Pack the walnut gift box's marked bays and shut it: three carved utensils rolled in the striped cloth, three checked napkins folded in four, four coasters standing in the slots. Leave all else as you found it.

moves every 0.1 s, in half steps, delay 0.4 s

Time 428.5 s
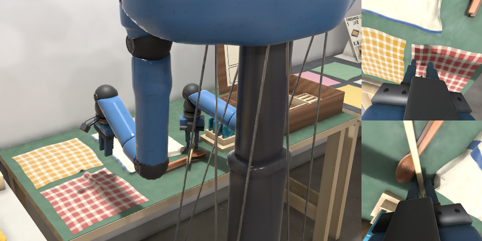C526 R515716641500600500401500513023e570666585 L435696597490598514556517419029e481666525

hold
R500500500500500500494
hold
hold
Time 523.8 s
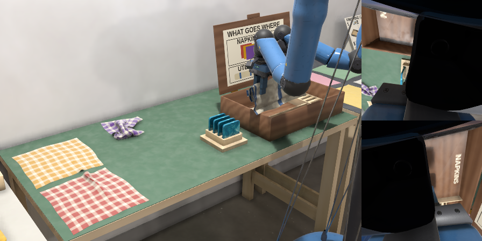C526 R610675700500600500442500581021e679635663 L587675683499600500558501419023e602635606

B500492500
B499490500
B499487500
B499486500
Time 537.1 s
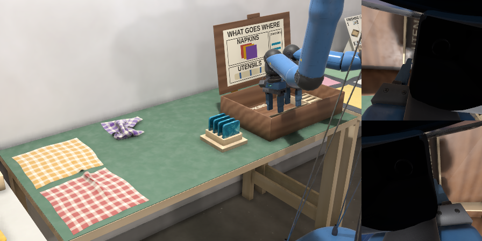C526 R630698706508599488443515581052e695635673 L607698690509599488557485419052e618635618

R496474505503500503500 L496474505503500503500
R497482503 L499484504
R499492502502500501500 L499490504502500501500
hold
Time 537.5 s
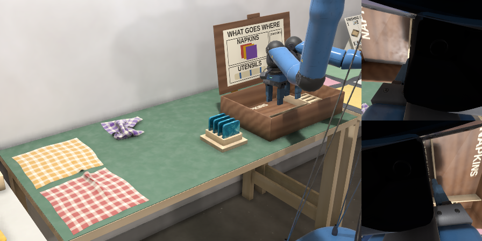C526 R629689708505600494443508581052e696635673 L606689691504600493557492419052e618635617

hold
hold
B500501500
R500498500 B500503500
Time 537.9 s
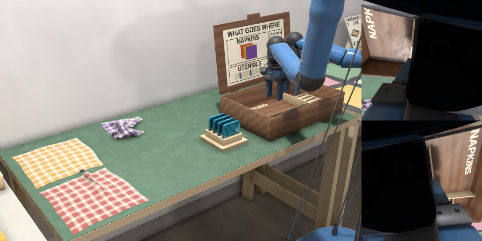C526 R628685709503600496442505582052e696635673 L605685692503600496558495418052e618635617

B500507500
B500511500
B500515500
B499518500
B499522500
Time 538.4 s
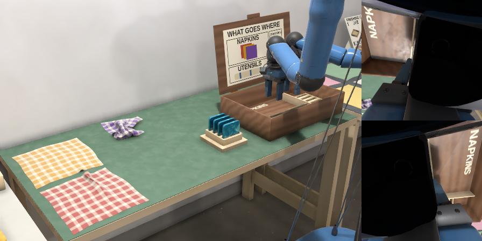C526 R628685708503600496442505582052e695635672 L604685692503600496558495418052e618635617

B500525500
B500528500
B499531500
B499535501
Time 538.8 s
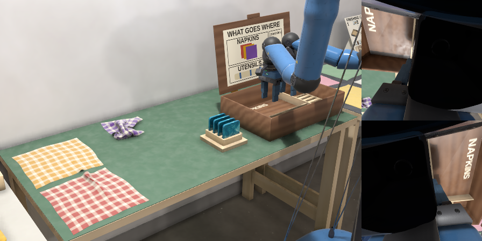C526 R622685704503600496442505582052e690635669 L599685688503600496558495418052e613635613

B500538501
B500541500
B499543500
B499546500
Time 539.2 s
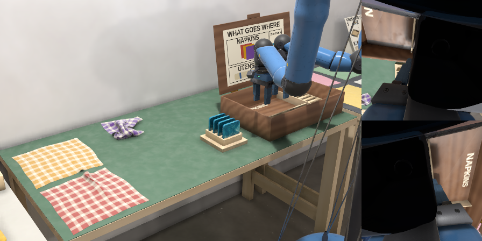C526 R611685697503600496442505582052e680635661 L588685680503600496558495418052e603635606

B499549500
B499551500
B499552501
B499554501
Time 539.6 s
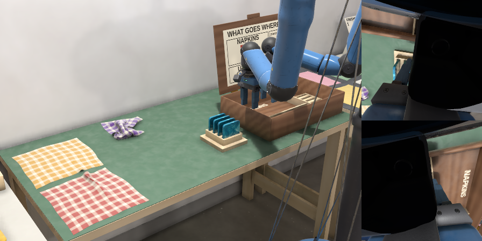C526 R596685685503600496442505582052e666635651 L573685669503600496558495418052e588635595

B499556500
B499558500
B499559500
B499560500
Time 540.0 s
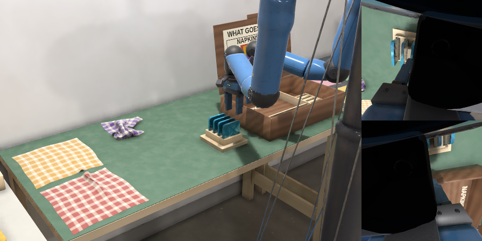C526 R578685672503600496442505581052e648635638 L555685655503600496558495419052e570635582

B499561501
B499562501
B499562500
B499562500
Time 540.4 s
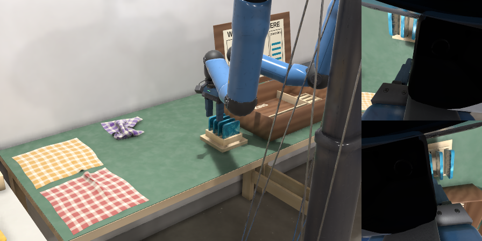C526 R557685656503600496442505581052e627635623 L534685640503600496558495419052e550635567

B499562500
B499562500
B499562501
B499561501
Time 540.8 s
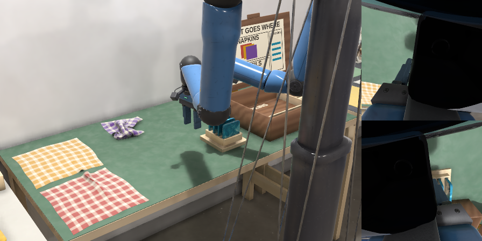C526 R534685640503600496442505581052e605635606 L511685623503600496558495419052e528635550

B499560500
B499558500
B499557501
R502500501 B499556501
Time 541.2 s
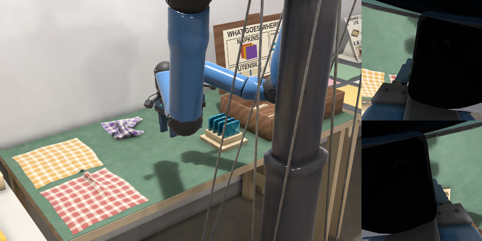C526 R512685624503600496442505581052e583635590 L489685607503600496558495419052e505635534

B499554500
B499552500
B499550500
B499548500
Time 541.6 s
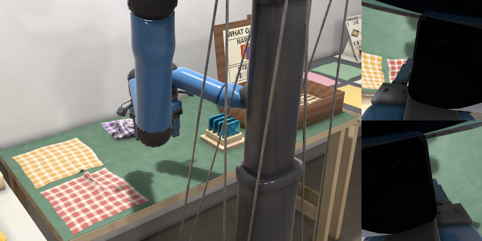C526 R491685608503600496442505581052e562635575 L468685592503600496558495419052e484635518

B499546500
B499543500
B499540500
B499537501
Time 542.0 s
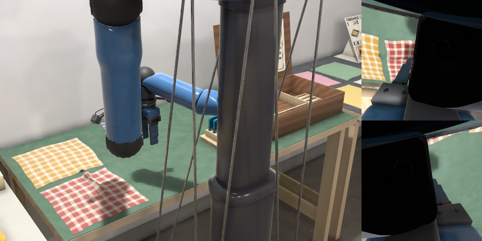C526 R473685594503600496442505581052e543635561 L450685578503600496558495419052e466635504

B500534501
B500531500
B499528500
B499524500
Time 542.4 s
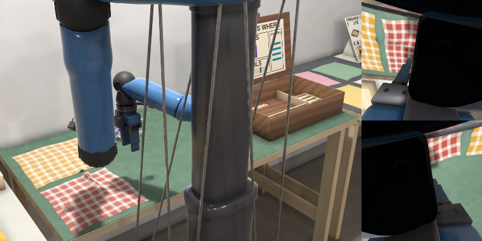C526 R458685583503600496442505581052e528635549 L435685566503600496558495419052e450635493

B500520500
B500517500
B500514500
B500510500
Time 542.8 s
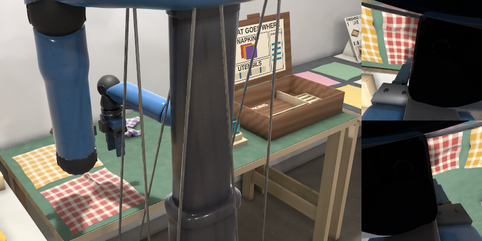C526 R447685575503600496442505581052e516635541 L424685559503600496558495419052e439635484

B500506500
hold
hold
hold
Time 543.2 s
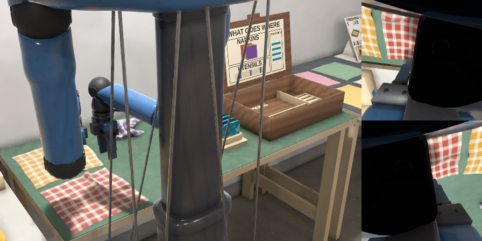C526 R441685571503600496442505581052e510635536 L418685554503600496558495419052e433635479

R501504503 L500504500
R499512502500500500497 L497512501
R499522504502500501500 L494522500
R500532506 L491532501502500501496
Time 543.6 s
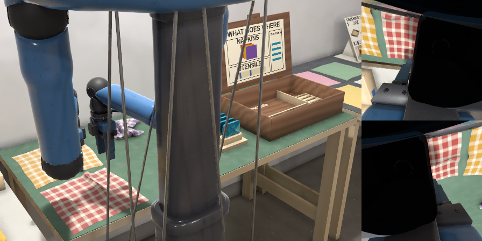C526 R441685570503600496442505581052e509635535 L418685554503600496558495419052e431635479

R503540509 L491540501503500503500
R505544512501500503500 L491544501503500503495
R502546513503498503500 L491546503
R502548513503498503496 L491548503502498501495
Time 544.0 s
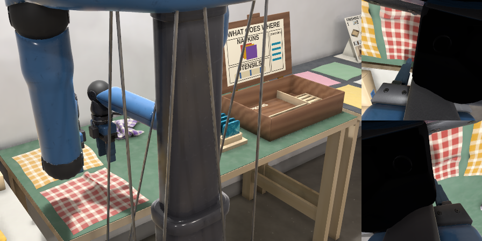C526 R441688571503600496442505581050e509635535 L417688554503600496558495419052e431635479

R500546513 L491546503
R501546511 L489546503503500503500
R501546511503500503500 L489546503
R503546511503500503497 L491546501
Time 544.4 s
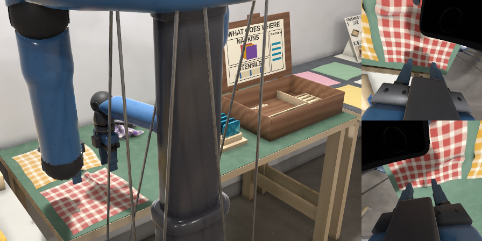C526 R441699574502600498441503581045e509635535 L415699555502600497558497419044e431635478

R503546509 L493546502502500501500
R500546506502500501500 L496546501504498501497
R499542504 L497542501
R500536500 L498536499
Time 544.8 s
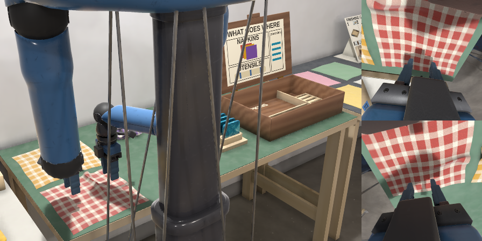C526 R442709577500600499441501581042e508635536 L412709555501600499559499419044e431635480

R500526500 L500524500
R500514500 L500514500
L500506500
hold
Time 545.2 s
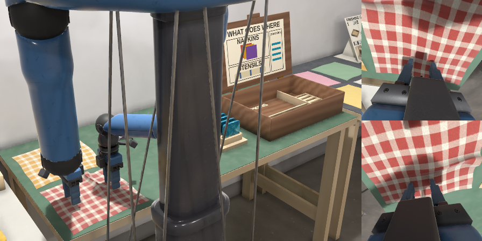C526 R442719578500600500441500581042e506634538 L411719556500600500560500420042e430635482

R500502500
R500502500
hold
R500502500500500500495 L500500500500500500496
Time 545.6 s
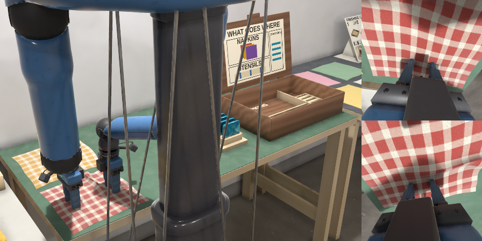C526 R442722578500600500441500581042e505634538 L411722556500600500560500420041e430634483

hold
hold
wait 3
R502502501500500500496 L500500500500500500495
hold
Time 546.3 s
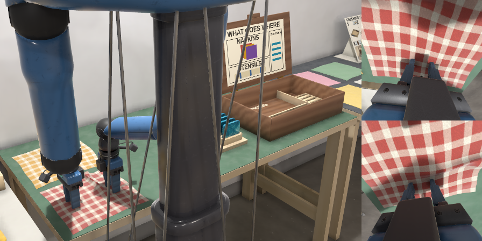C526 R442722578500600500441500581042e505634539 L411722556500600500560500420037e430634483

hold
hold
hold
hold
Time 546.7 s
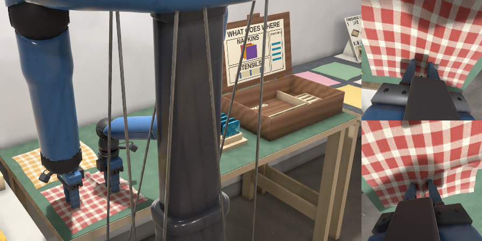C526 R442722578500600500441500581033e505634539 L411722556500600500560500420032e430634483

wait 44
R501502498500500500495 L500500500500500500496
hold
hold
R502502501
R502502501500500500496 L500500500500502500495
hold
hold
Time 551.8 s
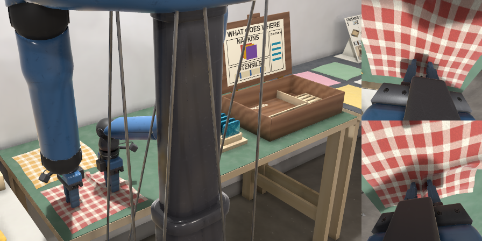C526 R442722578500600500441500581028e505634538 L411722556500600500560500420028e430634483

hold
hold
hold
hold
hold
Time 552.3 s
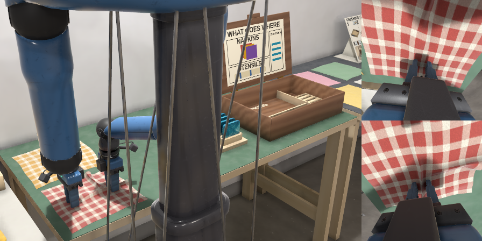C526 R442722578500600500441500581024e505634538 L411722556500600500559500419023e430634483

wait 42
R500502500500500500495 L500500500500500500496
hold
hold
hold
hold
hold
R502502501500500500495 L500500500500500500495
hold
